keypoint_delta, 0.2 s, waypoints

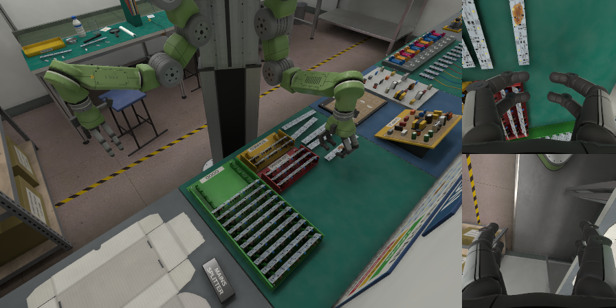R -478 583 607, 0 100 0, 78 0 -62, 126, tips 18 -74 147, 18 74 147, -18 74 147, -18 -74 147. L 353 656 594, 9 99 -12, 58 -15 -80, 28, tips 18 22 130, 18 -21 130, -18 -22 130, -18 22 131. Base. Camera 736, -3 74 67, 100 4 0

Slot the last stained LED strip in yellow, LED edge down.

R500500500 L543500535492506513491500513t500501500i500500500m500500500r500500500 B500500500
